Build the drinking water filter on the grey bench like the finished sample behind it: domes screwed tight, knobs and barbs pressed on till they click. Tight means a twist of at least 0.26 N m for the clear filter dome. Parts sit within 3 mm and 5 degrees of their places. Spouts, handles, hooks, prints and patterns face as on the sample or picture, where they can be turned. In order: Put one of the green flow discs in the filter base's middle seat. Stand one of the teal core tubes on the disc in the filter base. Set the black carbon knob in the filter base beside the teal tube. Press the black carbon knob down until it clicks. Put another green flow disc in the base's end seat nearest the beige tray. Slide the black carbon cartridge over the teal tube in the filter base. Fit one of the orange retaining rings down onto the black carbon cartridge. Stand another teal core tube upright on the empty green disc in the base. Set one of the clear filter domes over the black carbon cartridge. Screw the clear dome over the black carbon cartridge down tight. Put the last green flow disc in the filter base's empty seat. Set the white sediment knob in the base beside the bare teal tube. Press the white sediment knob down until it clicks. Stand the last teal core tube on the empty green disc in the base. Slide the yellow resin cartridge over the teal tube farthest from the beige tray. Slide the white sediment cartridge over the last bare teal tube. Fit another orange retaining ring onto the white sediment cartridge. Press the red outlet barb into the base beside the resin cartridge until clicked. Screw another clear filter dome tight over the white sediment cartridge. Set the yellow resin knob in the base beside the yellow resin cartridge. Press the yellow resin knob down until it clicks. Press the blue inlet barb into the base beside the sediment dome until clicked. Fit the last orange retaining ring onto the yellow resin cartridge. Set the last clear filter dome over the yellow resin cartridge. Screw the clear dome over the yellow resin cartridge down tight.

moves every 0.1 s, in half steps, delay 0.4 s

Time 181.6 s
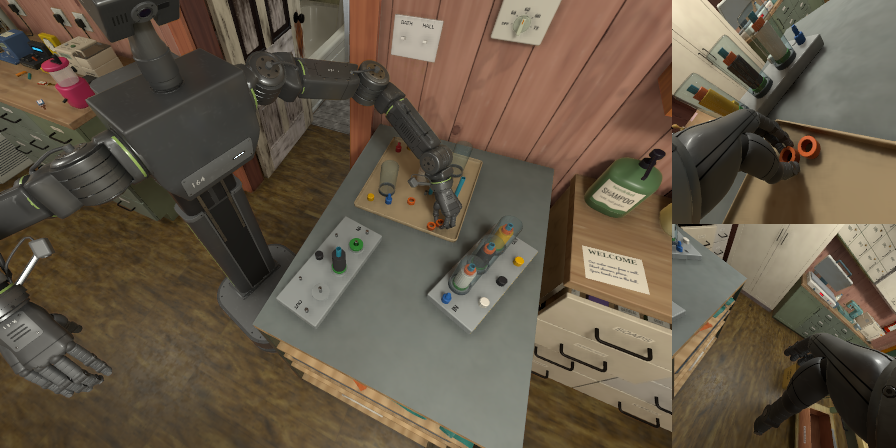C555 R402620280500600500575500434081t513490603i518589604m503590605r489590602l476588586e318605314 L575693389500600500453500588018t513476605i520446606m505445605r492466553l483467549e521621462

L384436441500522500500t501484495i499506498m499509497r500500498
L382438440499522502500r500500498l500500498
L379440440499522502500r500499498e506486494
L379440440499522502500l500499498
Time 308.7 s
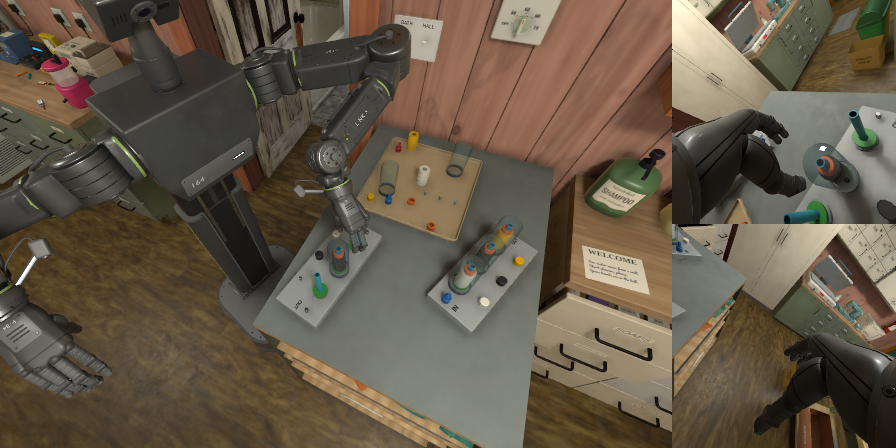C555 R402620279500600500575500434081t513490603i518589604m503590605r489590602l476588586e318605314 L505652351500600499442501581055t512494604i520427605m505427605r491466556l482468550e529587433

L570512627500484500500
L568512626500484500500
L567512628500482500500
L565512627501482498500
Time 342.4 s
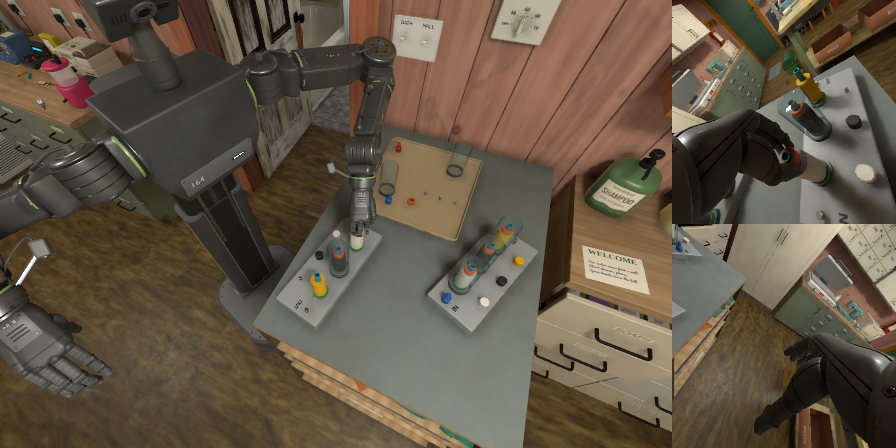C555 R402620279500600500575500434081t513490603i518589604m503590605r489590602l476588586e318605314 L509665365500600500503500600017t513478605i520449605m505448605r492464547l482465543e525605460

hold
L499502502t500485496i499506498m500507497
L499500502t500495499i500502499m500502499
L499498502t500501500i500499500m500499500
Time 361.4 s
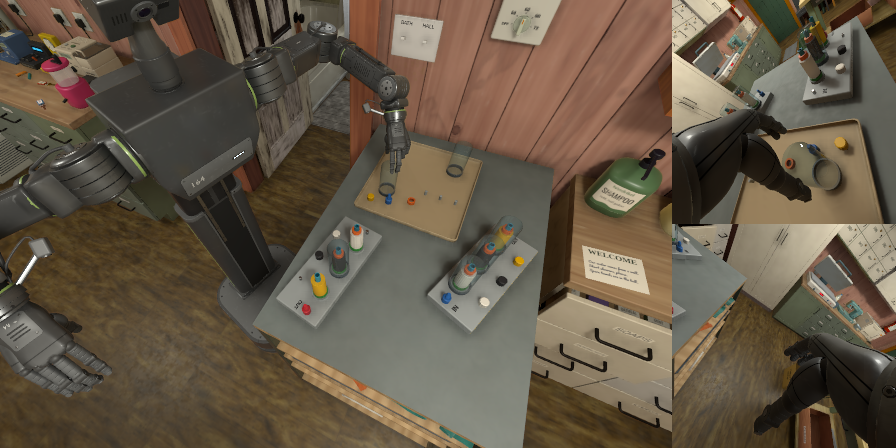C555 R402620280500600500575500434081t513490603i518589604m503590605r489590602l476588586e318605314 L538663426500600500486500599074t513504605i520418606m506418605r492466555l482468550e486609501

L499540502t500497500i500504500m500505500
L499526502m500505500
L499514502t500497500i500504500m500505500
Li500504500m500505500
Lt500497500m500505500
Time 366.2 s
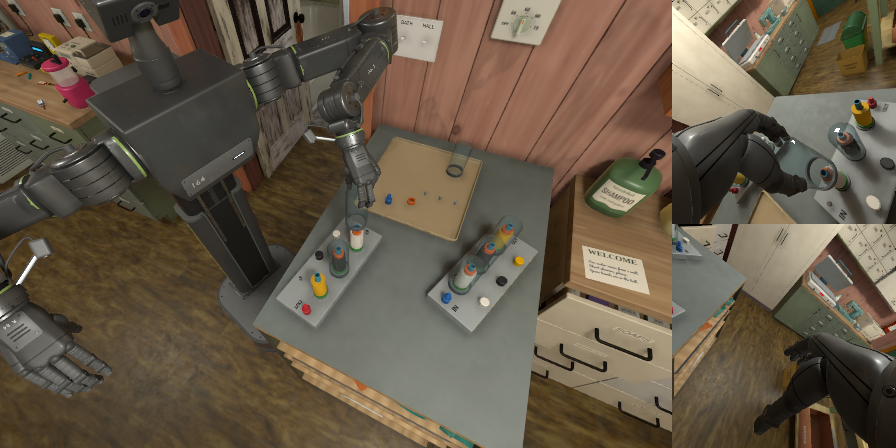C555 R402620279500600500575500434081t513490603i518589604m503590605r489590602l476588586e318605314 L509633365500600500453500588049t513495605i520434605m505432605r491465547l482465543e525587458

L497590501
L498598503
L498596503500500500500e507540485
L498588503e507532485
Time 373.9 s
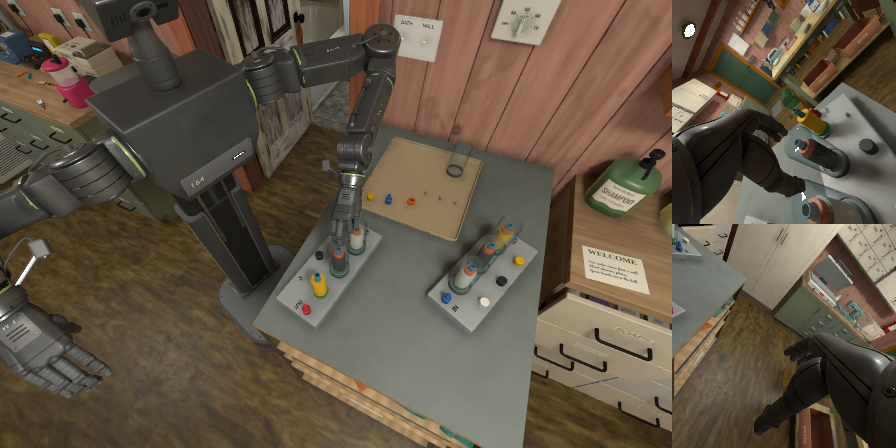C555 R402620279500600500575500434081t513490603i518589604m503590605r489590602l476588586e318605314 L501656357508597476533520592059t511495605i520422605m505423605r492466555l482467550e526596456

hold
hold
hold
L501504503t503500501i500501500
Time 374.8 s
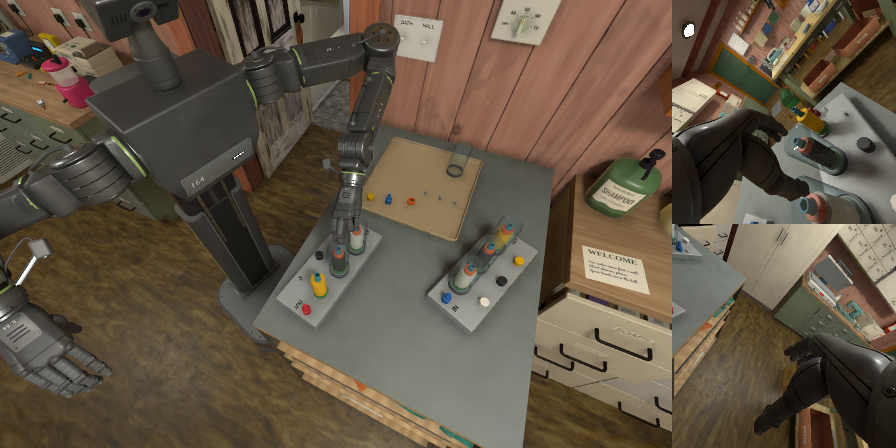C555 R402620279500600500575500434081t513490603i518589604m503590605r489590602l476588586e318605314 L502656357508597477533520592064t513500604i520423605m505423605r492466555l482467550e526596457

L532504536528482512500
L522508525
L512514515511492505500
L505532508
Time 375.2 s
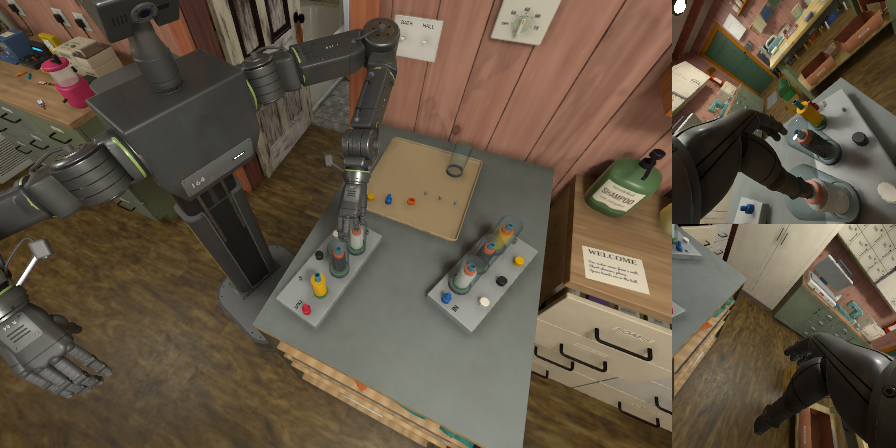C555 R402620279500600500575500434081t513490603i518589604m503590605r489590602l476588586e318605314 L505656360505599487525511596069t516502605i520421605m505421605r492466555l482467550e526593457

L501550503
L499546502500500500500
hold
hold
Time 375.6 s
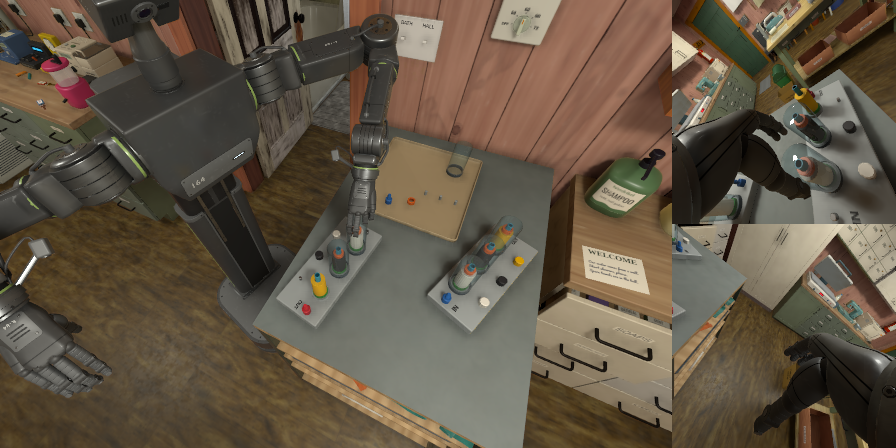C555 R402620279500600500575500434081t513490603i518589604m503590605r489590602l476588586e318605314 L509657365500600499517501598068t513501605i520421605m505421605r492466555l482467550e525592458

hold
hold
hold
hold
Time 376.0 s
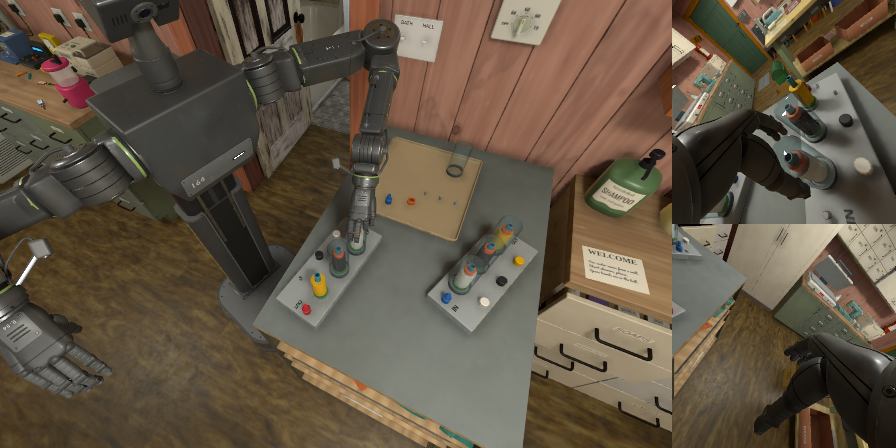C555 R402620279500600500575500434081t513490603i518589604m503590605r489590602l476588586e318605314 L509663365500600500516500599068t513501605i520421605m505421605r492466555l482467550e526594457

hold
L500500504
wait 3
L499498502
hold
Li500503500m500503500
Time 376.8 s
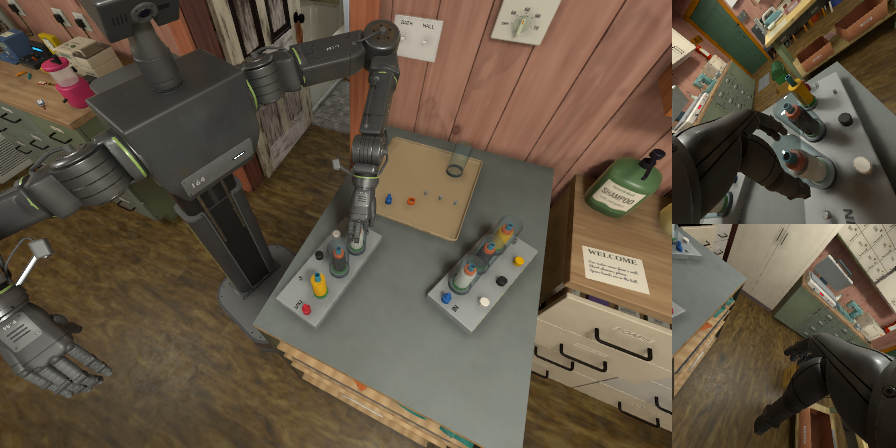C555 R402620279500600500575500434081t513490603i518589604m503590605r489590602l476588586e318605314 L509664365500600500517500599068t513501605i520421605m505421605r492466555l482467550e526594457

Lt500497499i500505500m500505500
Lm500505500
Lt500497500i500505500m500505500
Lt500495500i500505500m500505500
Lt500494500i500505500m500505500
Li500505500m500505500
Lt500499500i499500500m500499500
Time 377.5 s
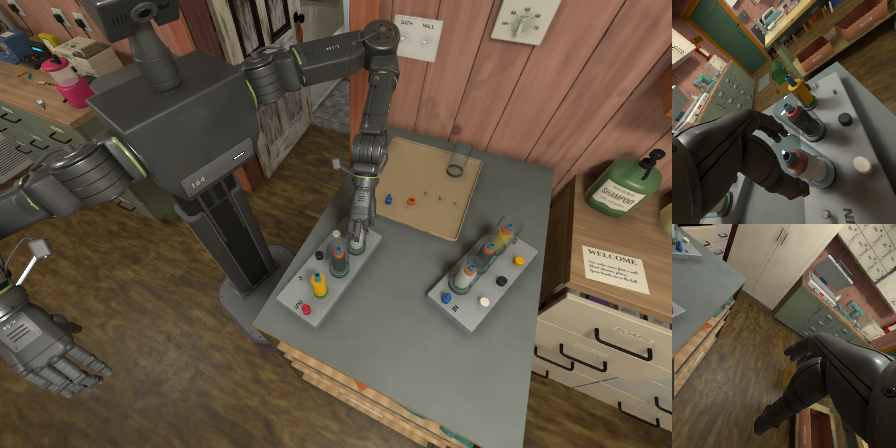C555 R402620279500600500575500434081t513490603i518589604m503590605r489590602l476588586e318605314 L509664366500600500517500599061t513499604i520425605m505425605r492466555l482467550e526594457

Lt500483499i499508500m500508499r500500499l500500499
Lt502465493i498517498m499517496r500500497l500500498
L499500502500504500500t504453484i498525495m499524493l501500498
L499500502500524500500l501500498
L499502502500546500500t504453483i498526494m500525492r500500498l501500498
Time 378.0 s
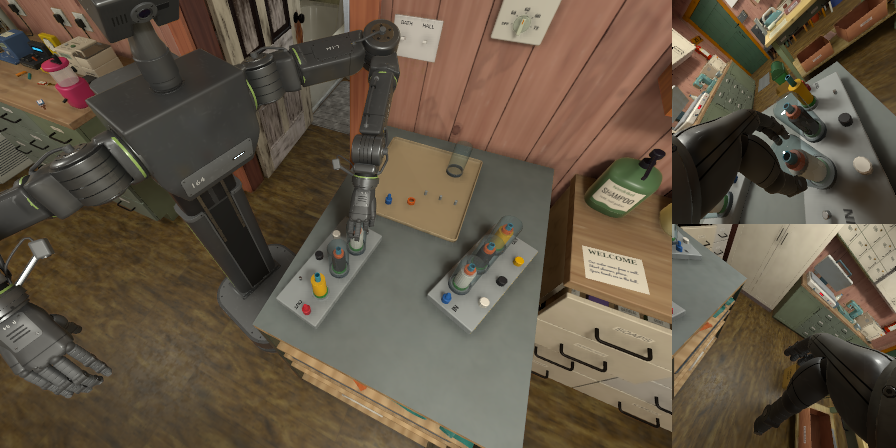C555 R402620279500600500575500434081t513490603i518589604m503590605r489590602l476588586e318605314 L509664365500600500517500599053t513495604i520429605m505429605r492466555l482467550e526594457

L502502501500566500500r500500498
L502504501500574500500r500500498l500500498
L500504500499576502500
L499504502499578502500r500500498l500500498e511514462
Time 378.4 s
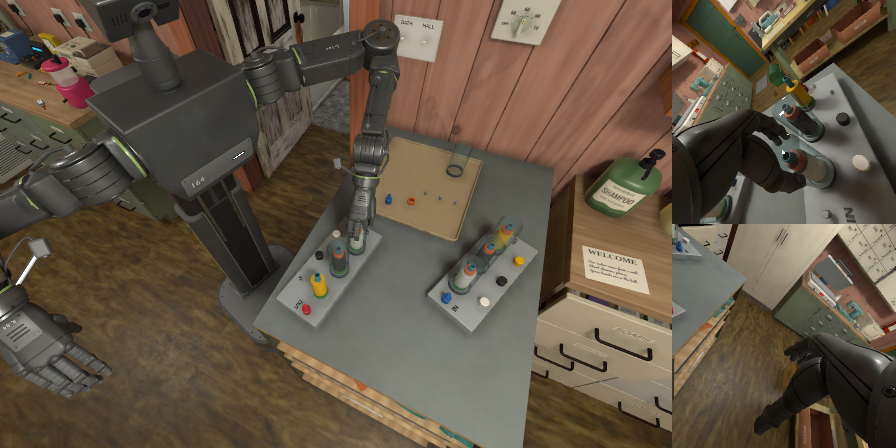C555 R402620280500600500575500434081t513490603i518589604m503590605r489590602l476588586e318605314 L509664366500600500523500597048t513491605i520431606m505430605r492466552l483467548e526594457

L499504502499578502500
L500502500500578500500
L500504500500578500500t504453482r500499498l500499499
L499504502500578500500e508508437
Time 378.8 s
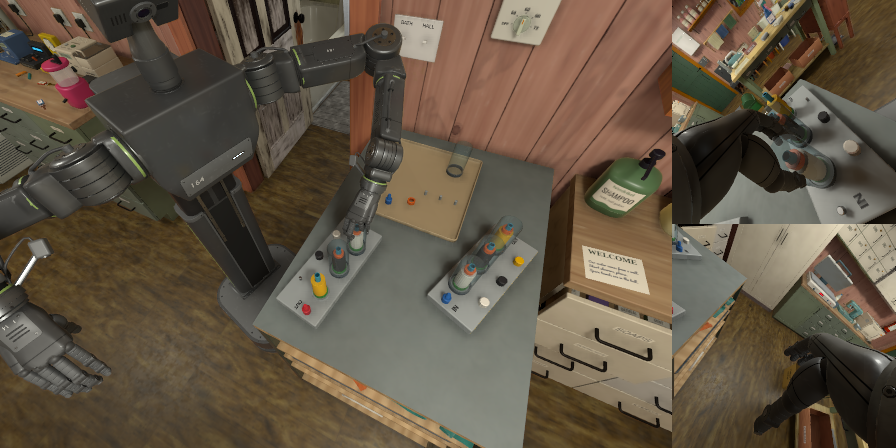C555 R402620279500600500575500434081t513490603i518589604m503590605r489590602l476588586e318605314 L509664366500600501559499581048t513492605i521431605m506430605r492466550l482467546e527595453

L499504502499578502500
L499502502499578502500
L500502500500576500500e503500434
L499504502500576500500r499499499l500499499e501484430
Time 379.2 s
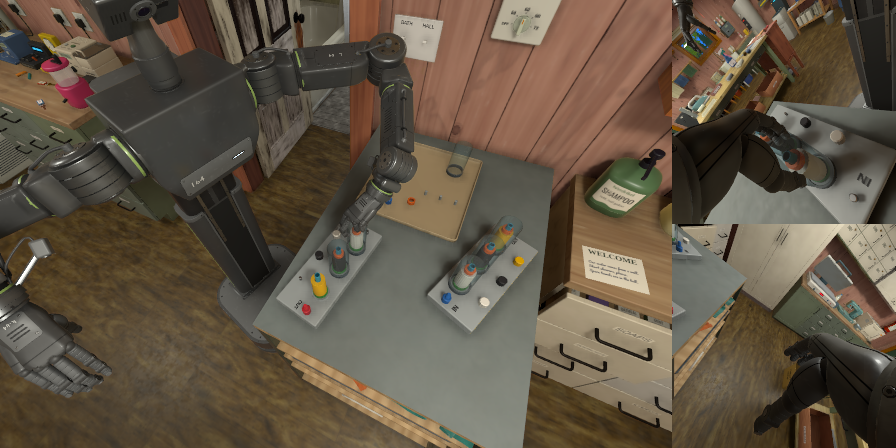C555 R402620280500600500575500434081t513490603i518589604m503590605r489590602l476588586e318605314 L509664366500600500587500549048t514492605i521431605m506430605r492466548l482466544e529597446

L499504502500578500500e497464421
L500504500500578500500e492454413
L500504500500578500500e488456416
L499504502501578498500e481444413
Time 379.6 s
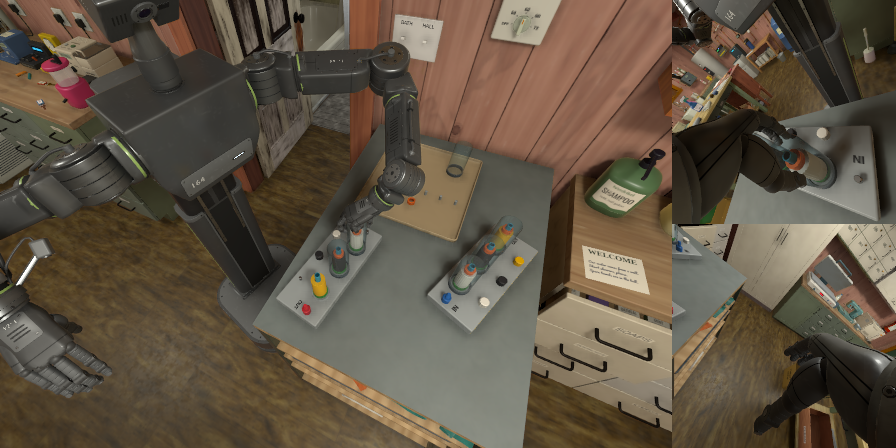C555 R402620279500600500575500434081t513490603i518589604m503590605r489590602l476588586e318605314 L510664366500600500600500508048t514492605i521431605m506430605r492465548l482466544e530598436

L499504502501578498500e472436408
L499504502501578498500e464430405
L499504502501578498500e458432408
L501502503501578498500t499453482r500499500e455440416
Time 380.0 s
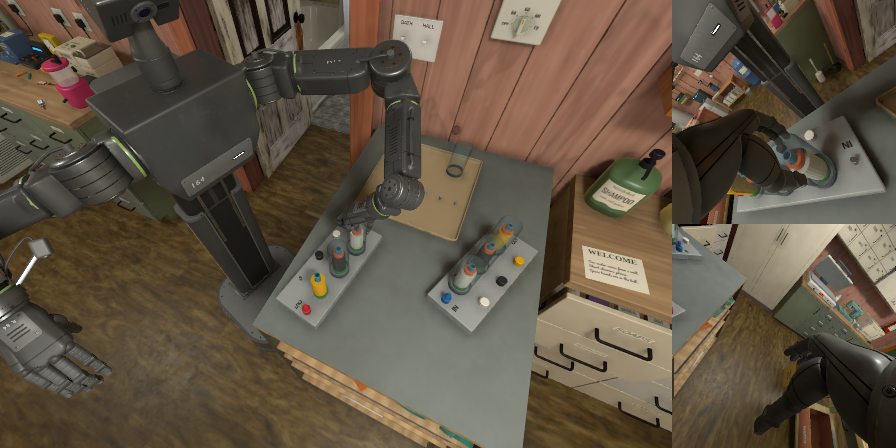C555 R402620280500600500575500434081t513490603i518589604m503590605r489590602l476588586e318605314 L509664366500600499594500466048t515492605i521431605m506430605r491465547l482465543e529592424

L501504503500578500500e456452426
L501504503502576501500t495453482e459462437
L501500503500494500500e504506505
Lt485454482i500527493m502520493
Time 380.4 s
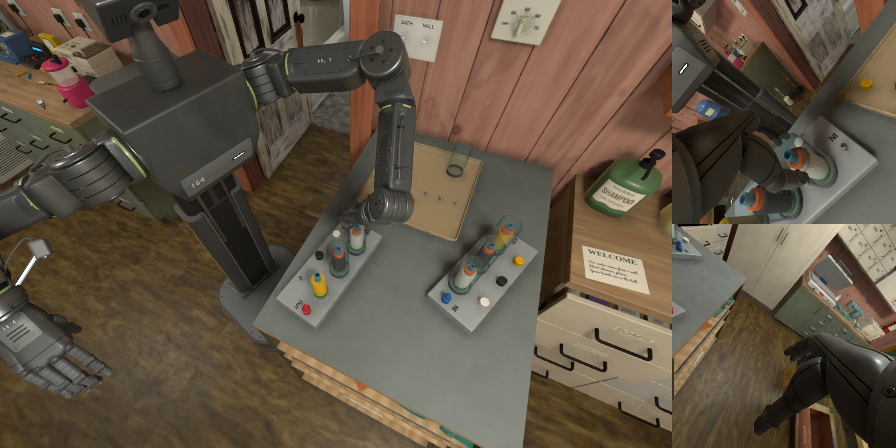C555 R402620279500600500575500434081t513490603i518589604m503590605r489590602l476588586e318605314 L509664365500600499572500430048t518492605i520431605m505431605r491465547l482465543e525581410

hold
Lt485454482i499527494m501521493
hold
L499500502t493459487i499522496m501519495
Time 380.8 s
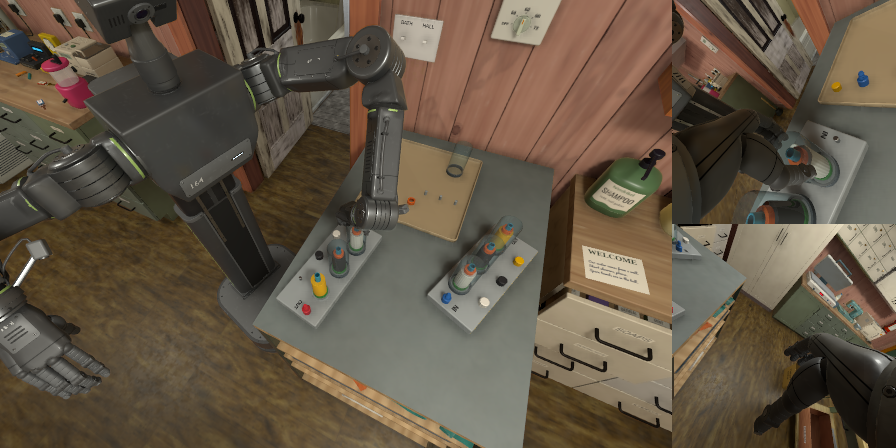C555 R401620279500600500575500434081t513490603i518589604m503590605r489590602l476588586e318605314 L508664365500600500555500416046t527491604i518430605m503434605r491464547l482465543e519575401

Lt494484499i500508500m501507499
L501498503t500501500i500499500m500499500
Lt500501500i500499500
L501496503500502500500t499501500i500499500m500498500
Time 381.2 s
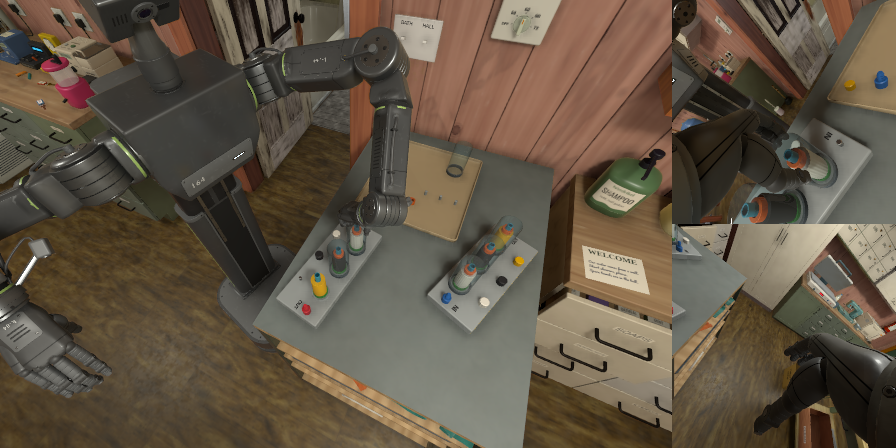C555 R402620279500600500575500434081t513490603i518589604m503590605r489590602l476588586e318605314 L509664365500600499563500423048t520491604i519430605m504432605r491464547l482465543e522577405

L501484503t499501500i500498500m500498500e494484499
L501466503t498504499i500496500m500496500r500500501l500500501e488468497
L498448503t496509499i500489500m501490500r500501504l500501503e477444495
L498436503t494508500i500491500r500501503e469434493
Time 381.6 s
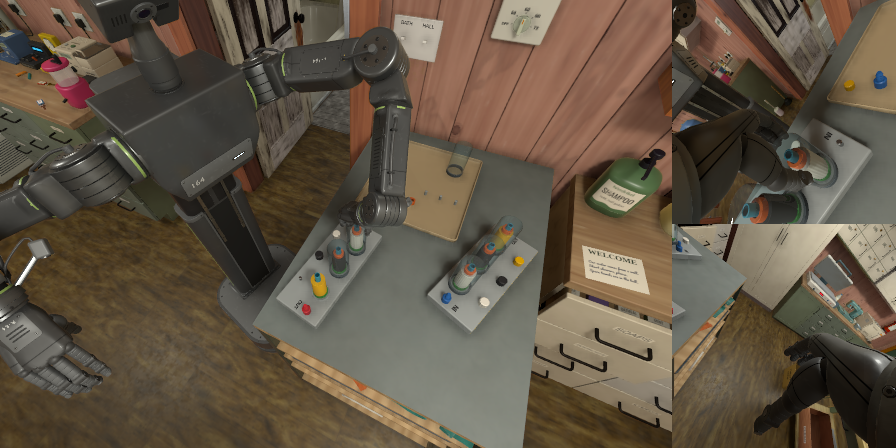C555 R402620279500600500575500434081t513490603i518589604m503590605r489590602l476588586e318605314 L509664365500600499563500422052t522494604i519428605m503430605r491464547l482465543e522577405

L499438502t494504501i501496500m501495500r500502505l501502504e466434491
L501450503t496500501i501502500m501501500r500500503l500500503e467446492
L501468503t498498500i500504500r500499503e476464493
Lt499498500r500500502l500500501
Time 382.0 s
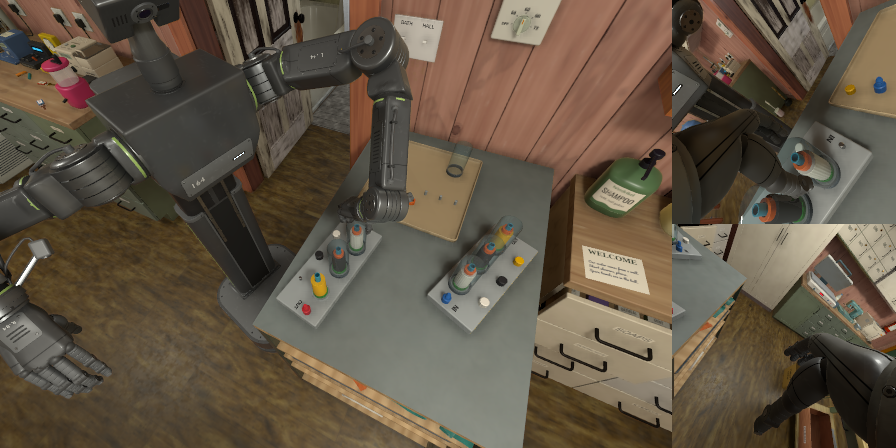C555 R402620279500600500575500434081t513490603i518589604m503590605r489590602l476588586e318605314 L509658365500600499562500422066t518500604i519420606m504422605r491465549l482466545e520573405

Ll500500501
hold
Lr500500501
Lr500500501l501500501
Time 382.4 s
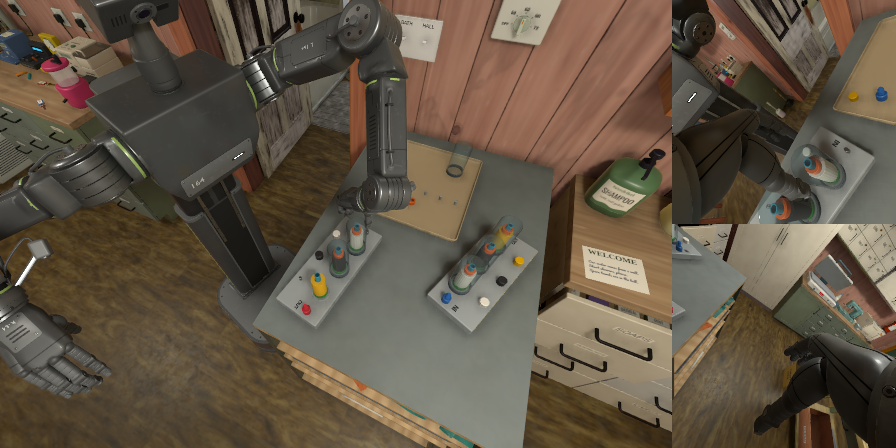C555 R402620279500600500575500434081t513490603i518589604m503590605r489590602l476588586e318605314 L509651365500600499562500422067t514501605i520421606m505421605r492465553l481466548e515563404

hold
L499502506498496499500r500501501
L498504511497488501500l500501500e517512522
L498508518496478502500e530524542
L499512525495468504500l500501500e544538562
L502514532492458505500e550550582
L502516539492446505500e553560605
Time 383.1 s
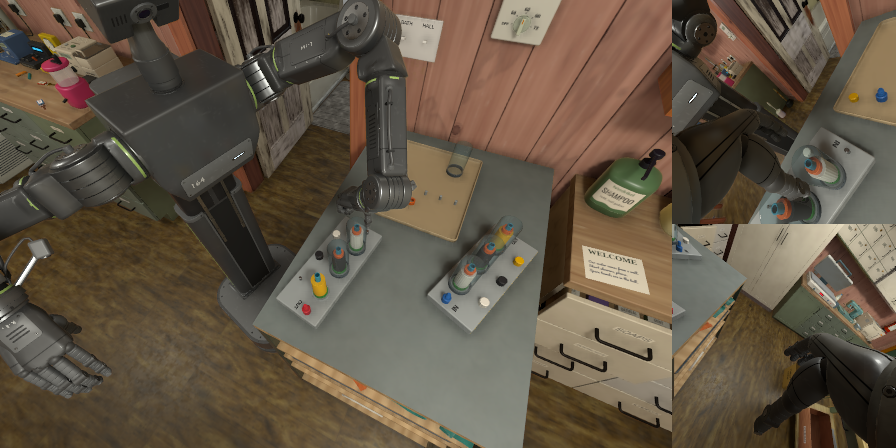C555 R402620279500600500575500434081t513490603i518589604m503590605r489590602l476588586e318605314 L509651365500600499563500422066t513500605i519422606m505421605r492466555l482466550e515562404

L505514545492434505500e549570626
L508512552494422506500e541582647
L515508561494412506500e527590667
L521504569496404507500e507594680
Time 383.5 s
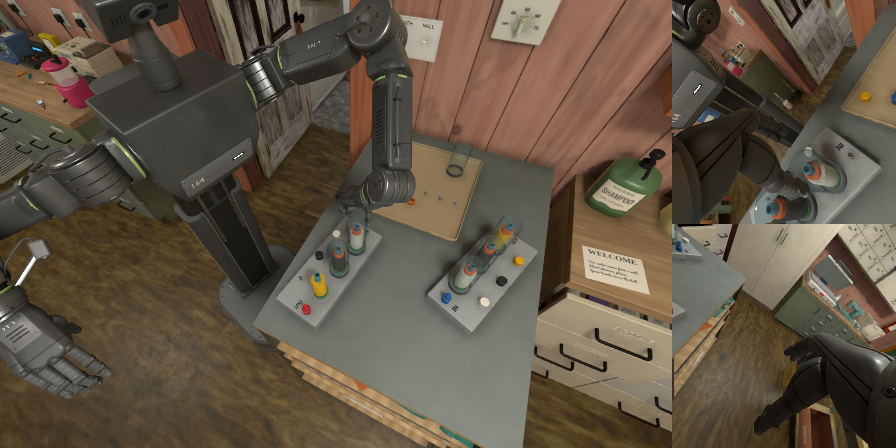C555 R402620279500600500575500434081t513490603i518589604m503590605r489590602l476588586e318605314 L509652368499600497574499433066t513500605i519422606m505421605r492467556l482467550e520567412

L527500578499396506500e484594683
L534498586502392508500e460586684
L539494594505390508500e438576678
L539492601506390506500e417562670
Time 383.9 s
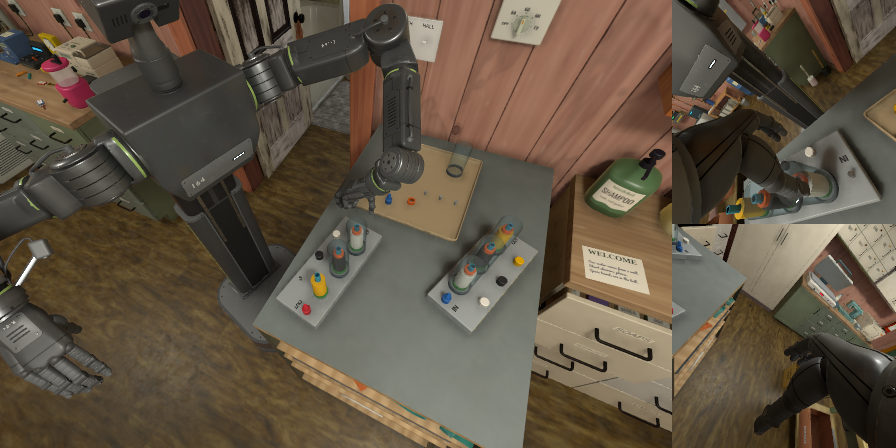C555 R402620279500600500575500434081t513490603i518589604m503590605r489590602l476588586e318605314 L510654375498600492594499467066t513500605i519422606m505421605r492467556l482467550e528579434

L537488605509392505500
L532486604509398505500
L526486598509408505500e396528612
Re496492502 L521486588508420502500e402514590
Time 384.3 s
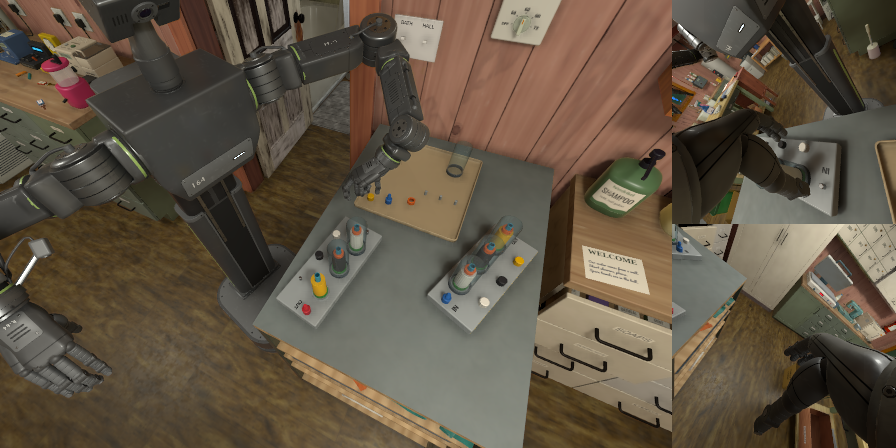C555 R402620280500600500575500434081t513490603i518589604m503590605r489590602l476588586e318605314 L515654388500600491597503525066t513500605i519422606m505421605r492467556l482467550e523593464

Re500500500 L517488576508434502500
L512490561506448501500
L507490542504466500500
hold
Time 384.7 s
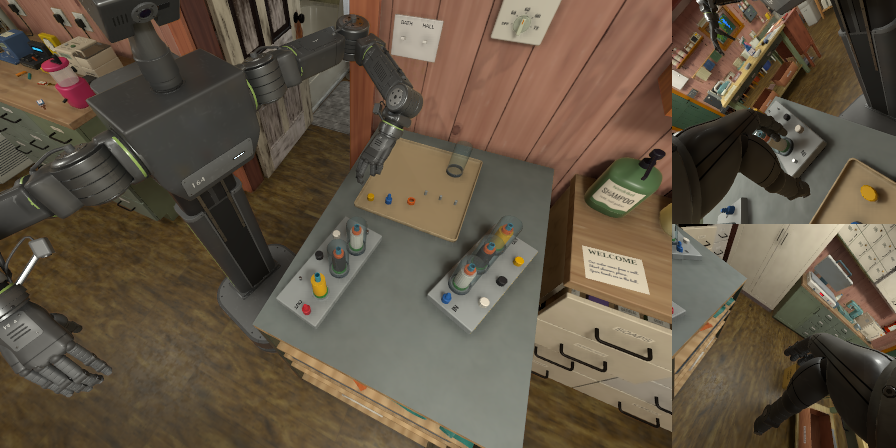C555 R402620280500600500575500434081t513490603i518589604m503590605r489590602l476588586e318605314 L521652405500600496567503574066t513500605i519422606m505421605r492467556l482467550e507601488

L501498510502492501500
hold
hold
hold
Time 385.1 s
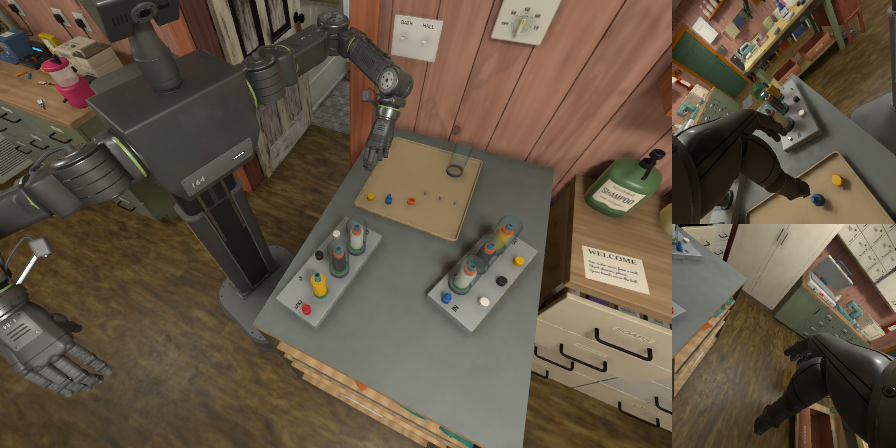C555 R402620280500600500575500434081t513490603i518589604m503590605r489590602l476588586e318605314 L523651416500600499540501592066t513500605i519422606m505421605r492467556l482467550e494602497

L497500501500496500500t499499500m500501500
L499506502500490500500t499493500i500506500m500507500
L499542502500482500500t500489500i500510500m500512500
L499586502500474500500t500490500i500510500
